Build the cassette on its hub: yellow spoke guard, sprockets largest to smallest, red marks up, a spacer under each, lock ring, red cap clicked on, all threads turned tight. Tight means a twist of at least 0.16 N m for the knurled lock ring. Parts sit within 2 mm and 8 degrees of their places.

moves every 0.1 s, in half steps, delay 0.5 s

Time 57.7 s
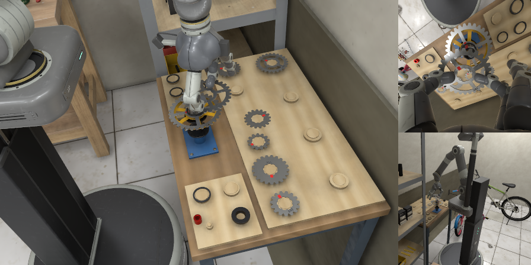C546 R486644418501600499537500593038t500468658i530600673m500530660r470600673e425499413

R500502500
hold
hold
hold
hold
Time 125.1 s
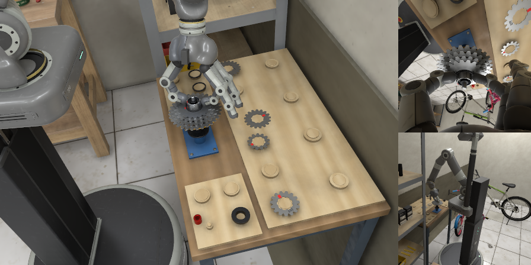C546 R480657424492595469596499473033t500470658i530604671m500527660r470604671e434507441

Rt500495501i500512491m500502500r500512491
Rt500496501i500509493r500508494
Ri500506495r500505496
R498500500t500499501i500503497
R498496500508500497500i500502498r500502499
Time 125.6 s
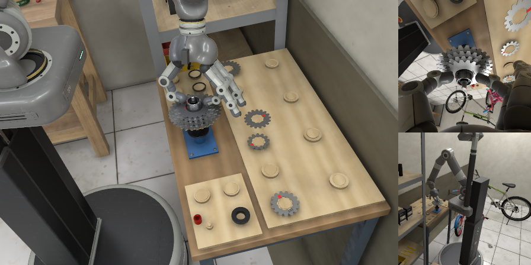C546 R480657424492595469596499473045t500465657i530613666m500533660r470613666e434507441

R498490498527500493500t500500501e479478457
R497486494539500490500t500501500e471472438
R499484492543500491500t500502500e472474428
R507482511533504492500t500503499e475482449
R516476538515510496500
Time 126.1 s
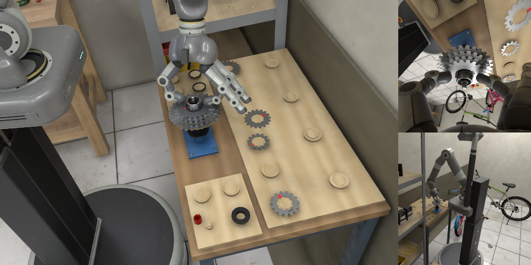C546 R480657424492595470596499473050t500461658i530623658m500534660r470624658e434507441

R525490569504514498500
R534514596500518500500
R536532609500520500500
R536538613502520500500t500500501m500501502
R536540613502518500500t500496507m500504509
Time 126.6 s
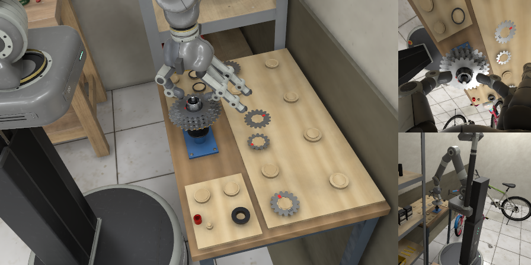C546 R481653426500600499596500471048t500463658i530624657m500534660r470625657e427501428

R536540613500518498500t500492511m500504509
R536540611500518498500t500493510m500506509
R534540610502518498500t500494506
R533538602502518498500t500496503m500502502
R530536590502516498500t500499501
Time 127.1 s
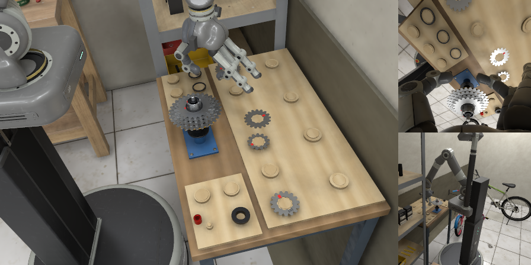C546 R490658454499600500589501454048t500464658i530624657m500535661r470625657e434507441

R524534571502512498500t500501499
R518530554502508498500t500504498
R512526534500504498500t500502498
R505520513500502498500t500501499
R500512502
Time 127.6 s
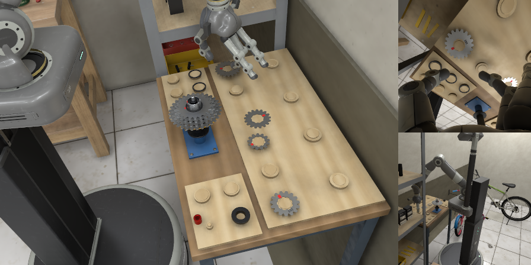C546 R500669484499600499580501439064t500454670i530624657m500542671r470625657e442521461

R500504498
hold
hold
R500500500
hold
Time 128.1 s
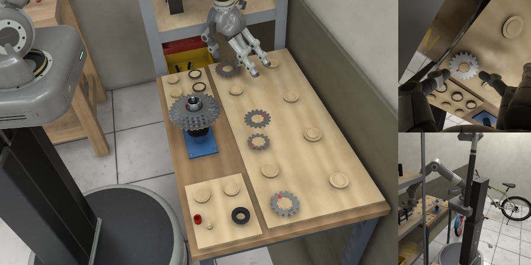C546 R503677494499600499576500435062t500456669i530624657m500542671r470625657e445531470

hold
R500510498500502500500
R500520498500504500500
R500526500
R502524500502502500500
R500518498
R500512498
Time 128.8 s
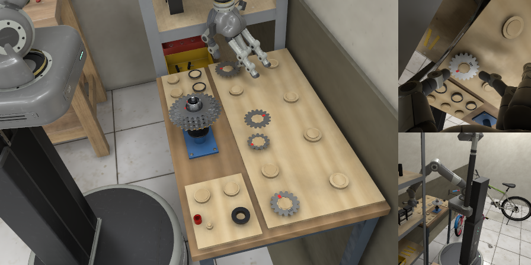C546 R503677494500600500576500435062t500456669i530624657m500542671r470625657e446531470

hold
hold
R500506500t500502498
Rt500504497m500498500
Rt500504500i500497503m500494499r500496503
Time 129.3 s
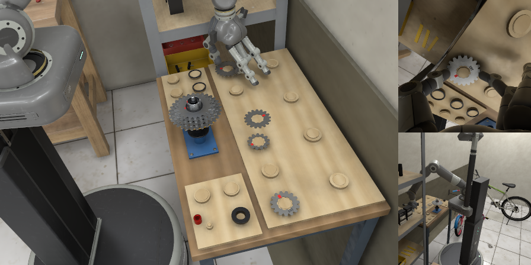C546 R503683494499600500574501433062t500456669i530624657m500542671r470625657e448535471

Rt500504501i500493506m500493499r500493506
R498502502m500493499r500493506
Rt500503500i500492506r500492506
R500502500i500492506m500495499r500492506
R500500500i500492506r500492506
R500496500t500503499i500492505r500492505
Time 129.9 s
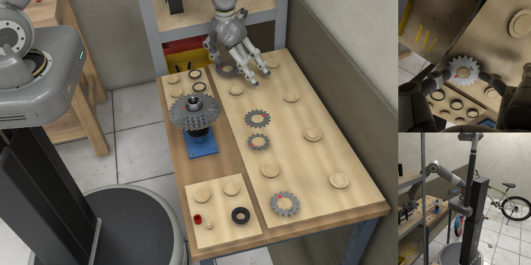C546 R504684494499600501574501433060t500458667i530624657m500541671r470624658e449536471

R500488500i500492505r500492505
R500480500i500493504
R498476500i500492504r500494503
R498476500
R500480500r500495502
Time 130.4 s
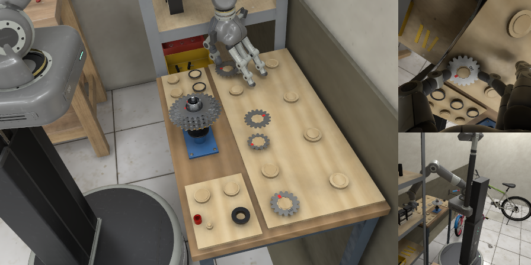C546 R503683494499600501574501433057t500458668i530613666m500539670r470612667e449535471

R502486500
R500494498
hold
hold
hold
